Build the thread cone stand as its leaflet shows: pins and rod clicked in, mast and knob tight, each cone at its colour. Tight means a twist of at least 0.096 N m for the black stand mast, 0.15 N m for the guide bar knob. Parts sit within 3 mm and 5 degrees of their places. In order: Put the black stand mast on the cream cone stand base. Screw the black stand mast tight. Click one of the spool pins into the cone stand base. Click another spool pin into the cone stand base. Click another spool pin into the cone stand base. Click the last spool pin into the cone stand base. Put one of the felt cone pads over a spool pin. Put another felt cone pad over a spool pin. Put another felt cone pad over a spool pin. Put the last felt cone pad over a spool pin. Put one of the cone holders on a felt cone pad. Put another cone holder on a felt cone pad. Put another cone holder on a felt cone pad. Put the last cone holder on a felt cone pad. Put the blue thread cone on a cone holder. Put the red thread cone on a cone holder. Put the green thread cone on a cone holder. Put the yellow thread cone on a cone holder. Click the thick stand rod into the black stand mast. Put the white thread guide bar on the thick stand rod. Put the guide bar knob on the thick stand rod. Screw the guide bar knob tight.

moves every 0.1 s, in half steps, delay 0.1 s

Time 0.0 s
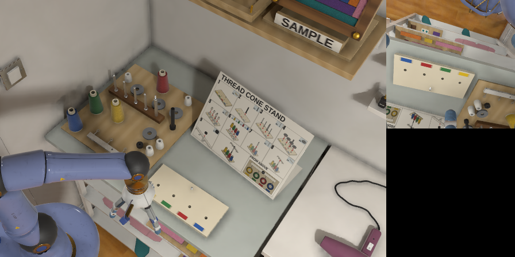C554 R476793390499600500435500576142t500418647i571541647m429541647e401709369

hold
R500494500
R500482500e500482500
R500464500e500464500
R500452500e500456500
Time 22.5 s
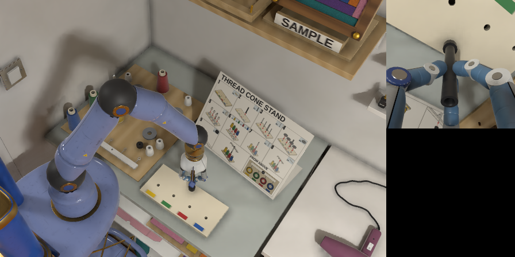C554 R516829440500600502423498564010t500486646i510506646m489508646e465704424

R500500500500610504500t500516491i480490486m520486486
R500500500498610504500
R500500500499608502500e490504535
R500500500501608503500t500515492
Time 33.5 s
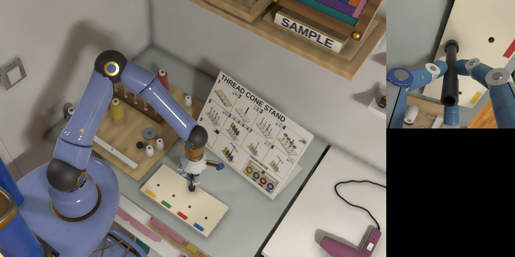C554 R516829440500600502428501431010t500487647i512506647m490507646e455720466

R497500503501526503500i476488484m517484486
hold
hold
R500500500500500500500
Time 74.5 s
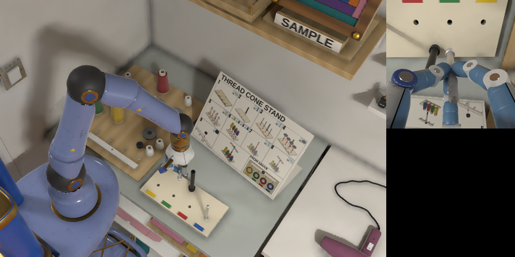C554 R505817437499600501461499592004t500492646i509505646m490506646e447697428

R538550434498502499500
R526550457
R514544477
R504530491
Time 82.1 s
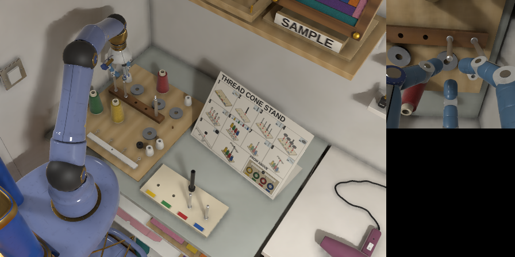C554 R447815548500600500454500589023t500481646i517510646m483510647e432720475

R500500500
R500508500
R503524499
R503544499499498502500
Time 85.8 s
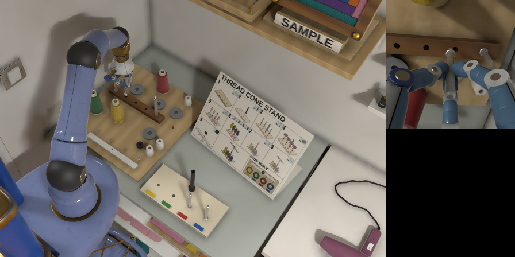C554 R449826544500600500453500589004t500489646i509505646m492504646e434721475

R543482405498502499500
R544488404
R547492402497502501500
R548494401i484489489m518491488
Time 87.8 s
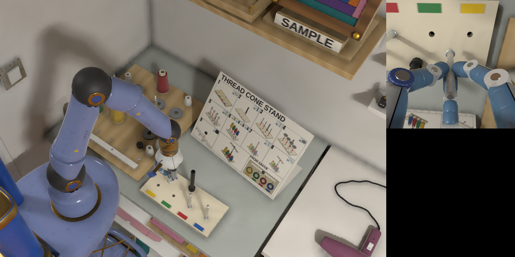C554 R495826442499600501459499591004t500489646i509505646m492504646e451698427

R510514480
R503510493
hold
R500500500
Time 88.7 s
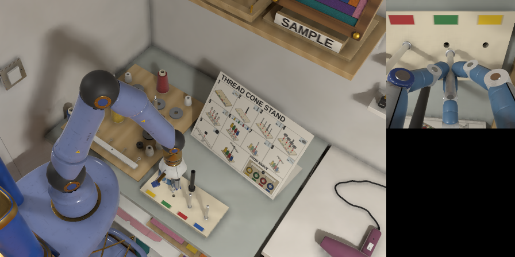C554 R498830435499600500460500592004t500489646i509505646m492504646e455699426

R505506493t499513493i485488489m519492488
R504506495
R502506494
R502508496
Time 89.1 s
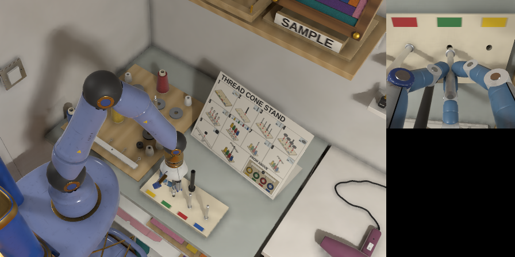C554 R499831434499600499460501592004t500489646i509505646m492505646e456700427

R501510498
R500510500
R500510500
R500510500
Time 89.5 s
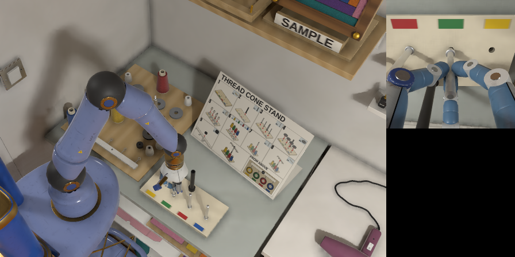C554 R499833433499600499460501592004t500489646i509505646m492505646e458701427

R500510500
R500510500
R500512500
R500512500e510508513
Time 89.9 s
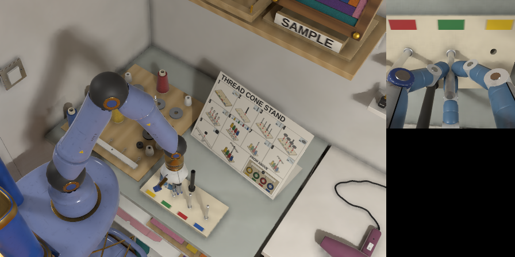C554 R500835433499600499460501592004t500489646i509504646m492505646e460702428

R500514500e510508513
R499516502e513510505
R499518502i484490489m517491488
R500516500
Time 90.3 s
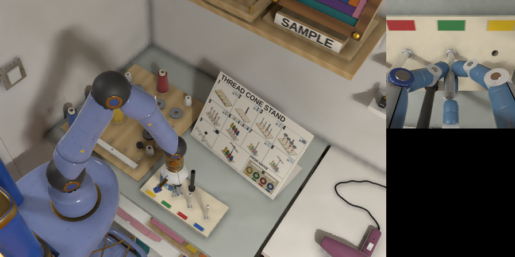C554 R500837433499600499460501592004t500490646i510504646m493505645e461703429

R500500500i482491489m516490489
hold
hold
hold
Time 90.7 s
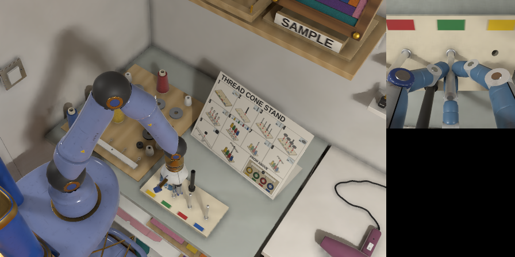C554 R500837433499600499460501592004t500490646i509505646m492505645e461703429

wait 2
R501500498500496500500t500512494i484491490m515491490
R499500497499492502500t500505497i493496496m507496496
R500500500500494500500t500499500i500500501m500500501
R500500500500496500500t500499500i501500500m499501500
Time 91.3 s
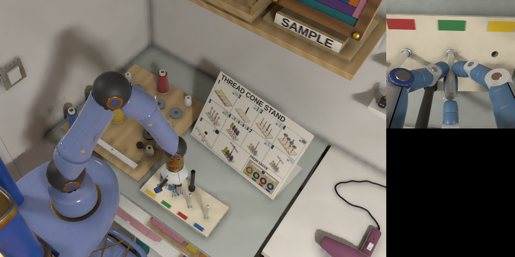C554 R499837433499600499457501590004t500489646i509505646m492505645e461703429

R500500500500496500500t500499500i501501500
R500496500t500498500i502501499m499501499
R500476500t500496499i503502499m497502499
R500456500t500494500i505503500m493504500
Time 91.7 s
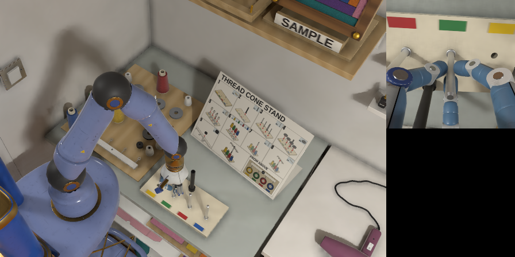C554 R500836433499600499455501589009t500487646i511506646m490506646e461703428

R500442500m494503501
R499438502t500497501i503502501
R491448518m498501501
R480462537
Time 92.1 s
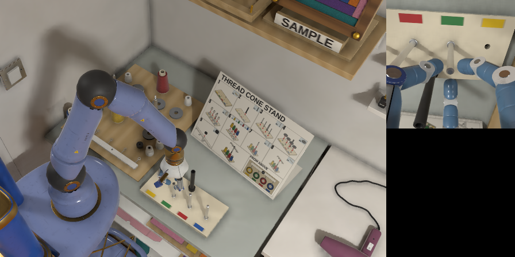C554 R499825433499600499455500589021t500481646i516509646m484509646e451698425

R467474564
R456478586
R450480596502502501500
R449484598
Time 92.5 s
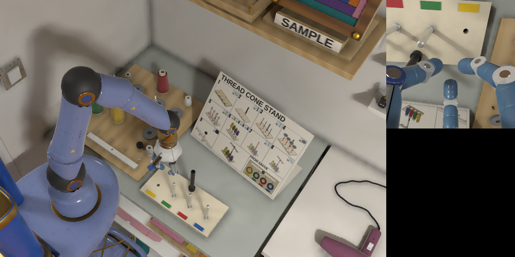C554 R494819443499600499455501589022t500481647i516509646m484509646e443695426

R451486599
R451488599
R449490598
R447492597502502501500
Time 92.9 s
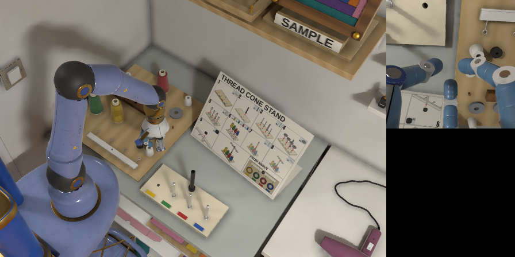C554 R482815467499600499456501590022t500481647i516509646m484509646e439695430

R448494600
R449494598
R449494598
R449494598
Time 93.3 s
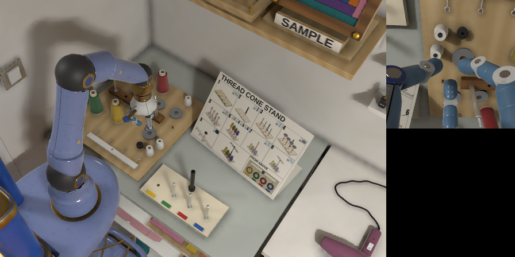C554 R471814488500600498457501590022t500481647i516509646m484509646e438697438

R449496598
R449496598
R450496596502502501500
R450498596
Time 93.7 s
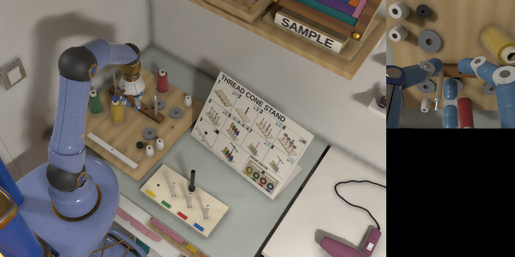C554 R460812510500600498457501590022t500481647i516509646m484509646e437702449

R449500598
R449500598e480538559
R450500596504502500500
R450502594
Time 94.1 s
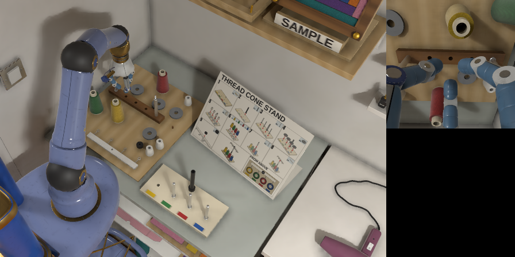C554 R449812531499600498458501591022t500481647i516509646m484509646e434710463

R454506589
R460510581
R469512559
R482514538
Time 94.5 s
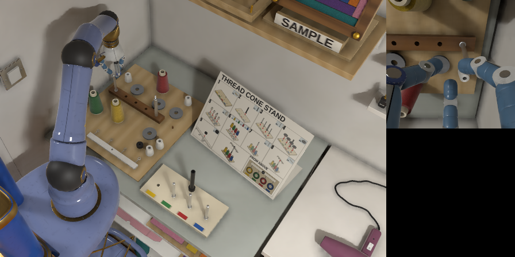C554 R439813551500600499458501591022t500481647i516509646m484509646e431721476

R492508518
hold
R501500498
hold
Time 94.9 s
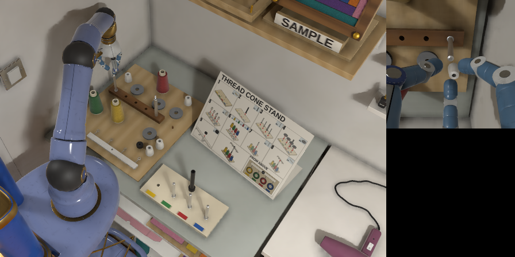C554 R436815556500600500458500591022t500481647i516509646m484509646e430726480

R500502500
R500516500500502500500
R502534501
R501552503
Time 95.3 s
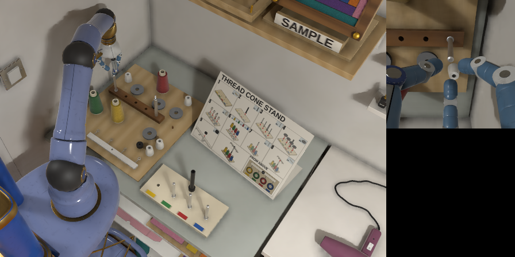C554 R436817556500600500459500591022t500481647i516509646m484509646e430726480

R500562500
R500558500
R500546500
R500534500
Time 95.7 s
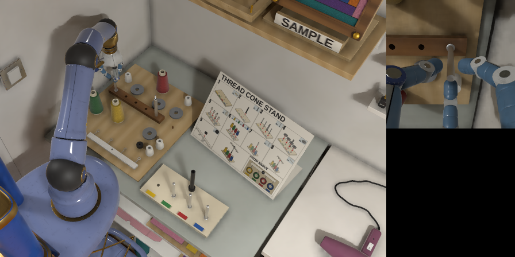C554 R436829556500600500459500591022t500481647i516509646m484509646e430731483

R500524500
hold
hold
hold
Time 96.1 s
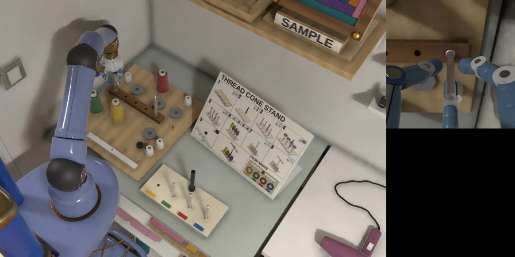C554 R436835556500600500459500591022t500481647i516509646m484509646e430733485

R500500500
Rt500503500i498499500m502499500
Rt500505500i496498500m504498500
R501500498t500505500
Rt500505500i496498500m504498500
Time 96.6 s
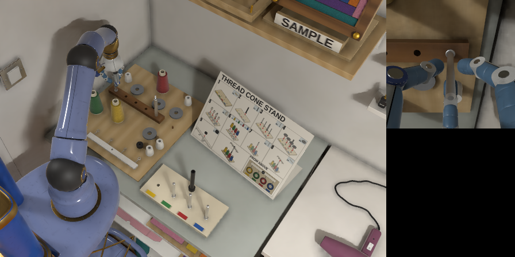C554 R436835556500600500459500591018t500483647i515509646m485509647e430733485

R500500500t500505500i496498500m504498500
Rt500505500i496498500m504497500
Rt500505500i496497500m504497500
Rt500501499i499499499m502499499
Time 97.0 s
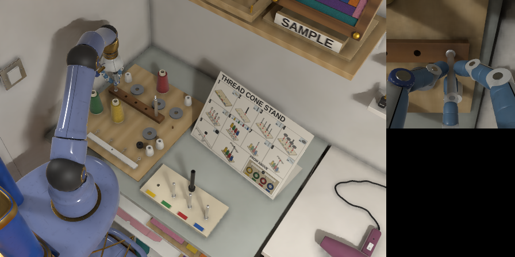C554 R436835556500600500459500591009t500489647i511507647m489507647e430733485

Rt500506496i492495495m509495495
Rt500512493i485491490m515491490
Rt500515491i481490487m519489487
Rt500514492i482490488
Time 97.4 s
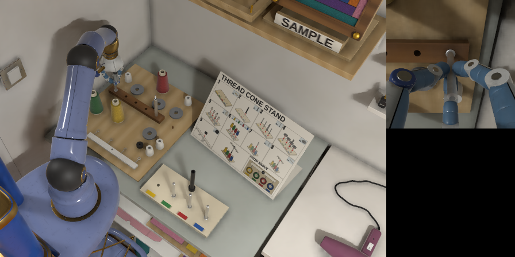C554 R436835556500600500459500591006t500490646i510505646m490506647e430734485

Rm518490488
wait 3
R500496500
R500484500
R501470498
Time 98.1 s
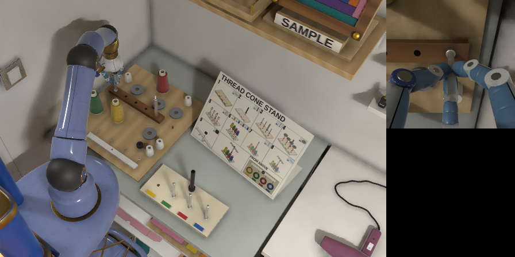C554 R436835556500600500459500591004t500491646i509505646m490505646e430733485

R505462489
R513462475
R525466450
R536472428
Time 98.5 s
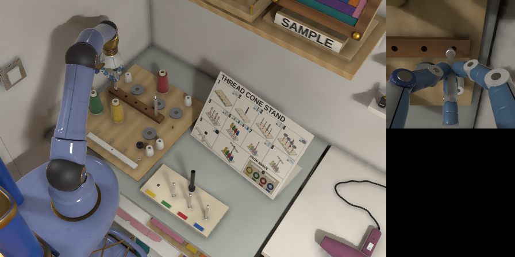C554 R437827554500600500459500591004t500491646i509505646m490505646e431728481

R544478414
R545484406
R546490404498502499500
R546494404i482491488
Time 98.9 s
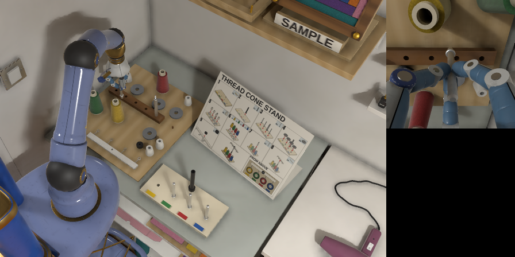C554 R446823536500600501459499591004t500491646i509505646m491505646e435715469

R546496404
R545496402
R543498401
R542500403
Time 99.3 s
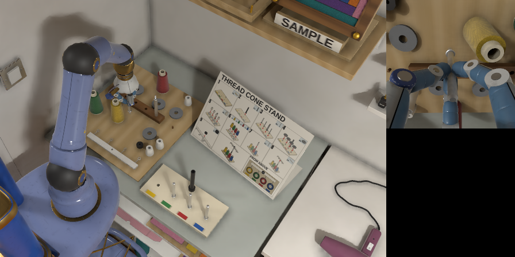C554 R456822515500600501460499592004t500491646i509505646m490505646e438705456

R544502404
R542502403498502499500
R540502402
R540504402t500512493i482492488m519490487
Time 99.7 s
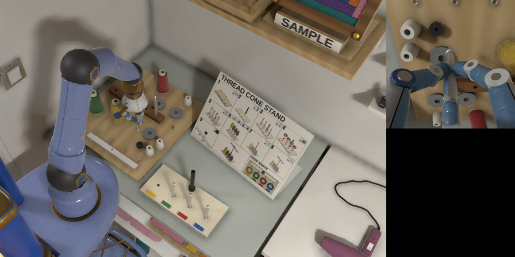C554 R465822494500600501461499592004t500491646i509505646m490505646e439699444

R540506402
R540508402
R539510401
R539512401498502499500
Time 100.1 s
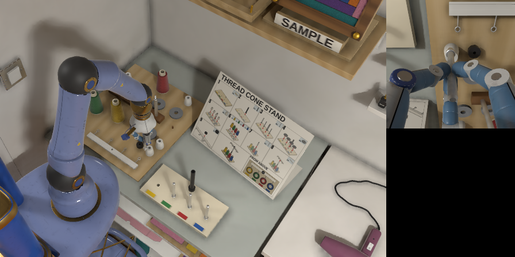C554 R473823472500600501461499592004t500491646i509505646m491505646e441696434

R534514406
R531516415
R525518435
R517518453
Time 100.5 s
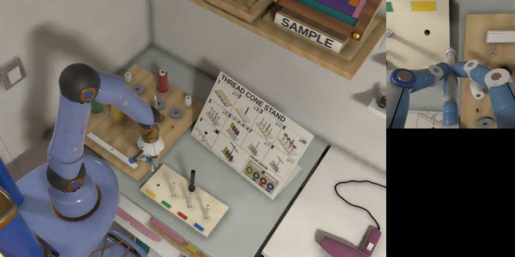C554 R480826452500600501462499592004t500491646i509505646m491505646e443695427

R511516472
R505512487
hold
hold
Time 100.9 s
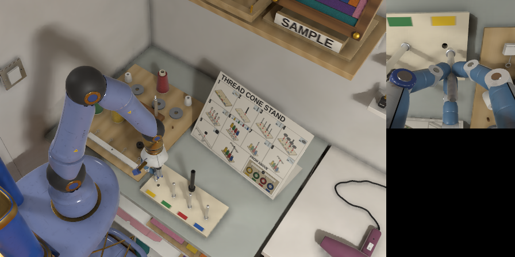C554 R483830445500600501462499592004t500491646i509505646m491505646e447696427

hold
R501500498
R504504495
R508506492502500501500
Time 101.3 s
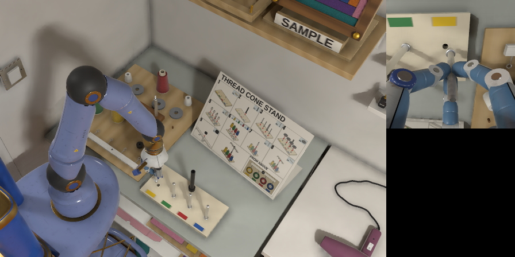C554 R483830445500600501462500592004t500491646i509505646m491505646e447696427

R508506492504500502500
R507506494
R504506495
R503508497
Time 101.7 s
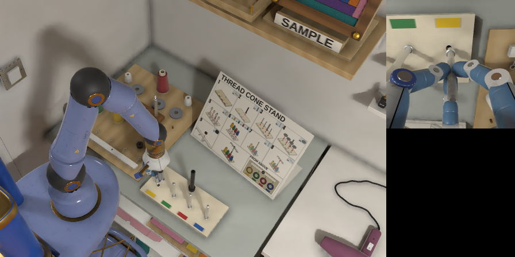C554 R484831443499600502462498592004t500491646i509505646m491505646e449697426

R503510499i482492489m520491487
R500510500
R500510500
R500510500
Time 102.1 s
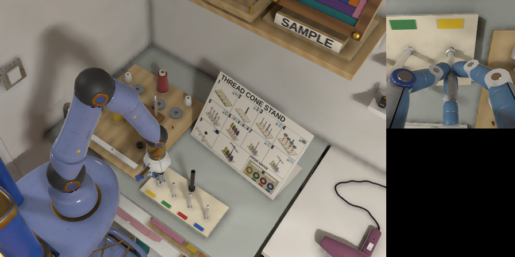C554 R485833443499600502462498592004t500491645i509505646m491506646e452698427

R500510500
R500510500
R500512500
R500512500
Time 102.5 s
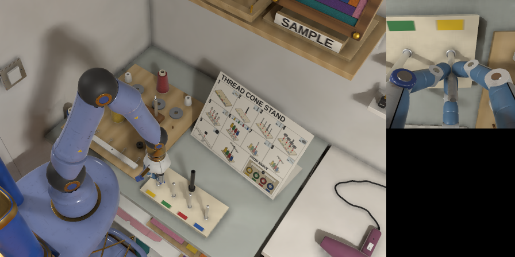C554 R485835443499600502462498592004t500492645i509505646m491506646e453699428

R500514500
R500516500
R500518500
R499516497
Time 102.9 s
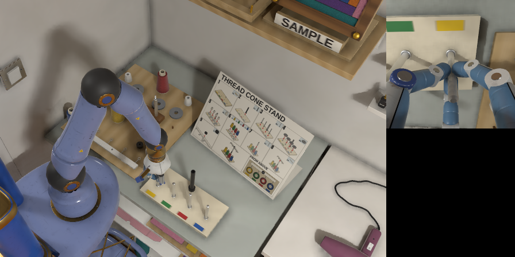C554 R485837443499600502462498592004t500492645i509505646m491506646e455700429

R500498500t500512494i483490489m517490489
R500498500
hold
hold
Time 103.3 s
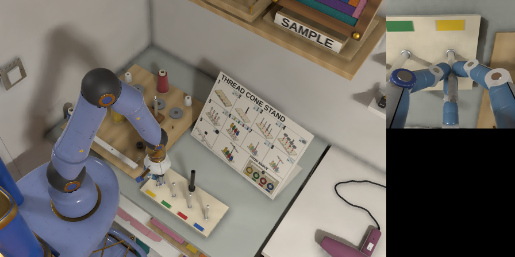C554 R485837443499600502462498592004t500492645i509505646m490505646e455700429

hold
hold
R500500500t500513493
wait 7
R500500500500496500500t500512493i484492490m516491490
R498500499500492500500t500505497i492496496m508496496
R498500499500494500500t500499500i501500500m500501500
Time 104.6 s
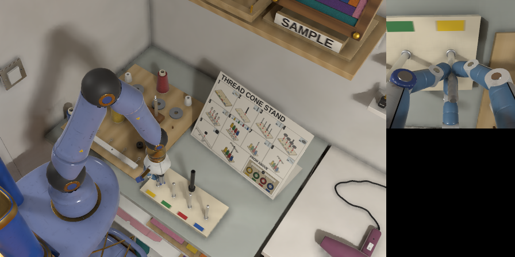C554 R485837443499600502461498592004t500492645i509505646m490506646e455700428

R500500500500496500500t500499500i501500500m499500500
R500500500500496500500t500499500i502500500m499501500
R500496500t500498500i502501500m499501500
R500478500t500496500i503502500m497502500
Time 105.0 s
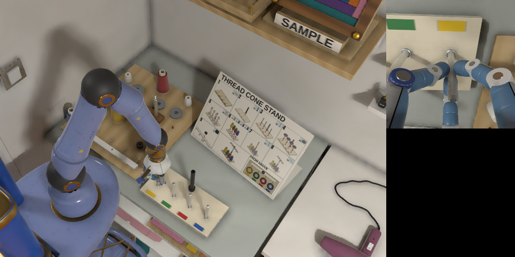C554 R485837443499600502457498590008t500490646i511506646m488507647e455700428

R500458500t500489500i508505500m492505499
R498442499t500484501i512508500m487507500
R499436502t500481500i516509500m484509500
R498450516500502500500t500481501i517510501m484509501
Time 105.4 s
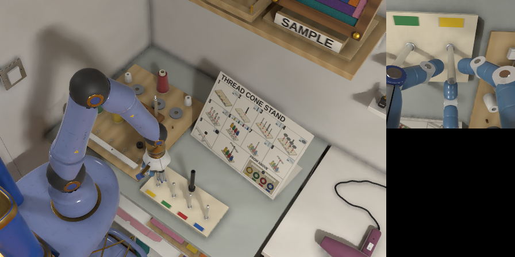C554 R485829443500600502457498590026t500479646i518510646m482511646e447696424

R494468536499506502500t500486500i513508500m488507500
R490488565499510502500
R485502589500514500500
R481514603500514500500m498501500
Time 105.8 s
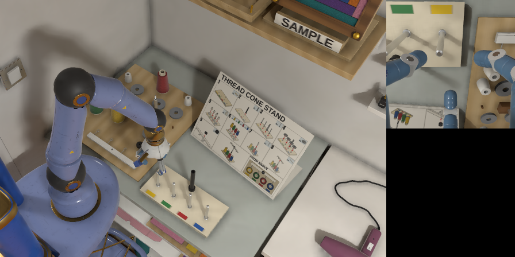C554 R484821451499600502461498592064t500460647i535520646m466520646e441694424

R481522605500514500500t500499500
R481526605500514500500
R481530605502514501500
R481534603502514501500
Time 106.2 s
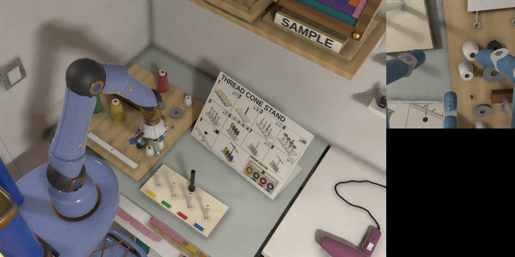C554 R480825473500600500471500596067t500459646i536521646m464521646e445698436

R480538600502516501500
R482540590502514501500
R486542576500512500500
R490538554500510500500
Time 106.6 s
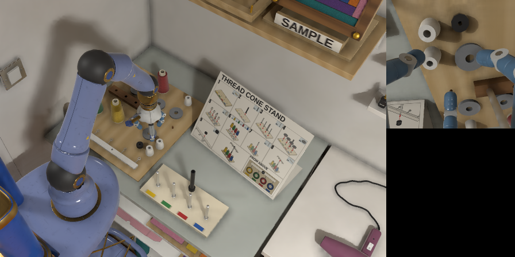C554 R476833494500600500482500598067t500458646i536521646m464521646e449706452

R495530533503506499500
R499516513
R499506502
hold
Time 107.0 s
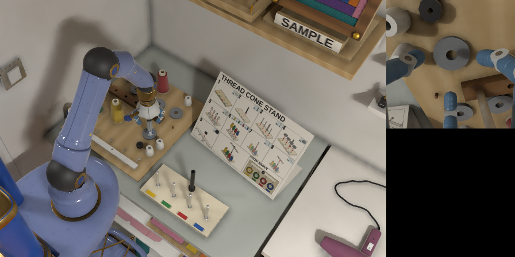C554 R474839502500600499486500599067t500458646i536521646m464521646e449712460

hold
R500516500
R498532499
R498542499
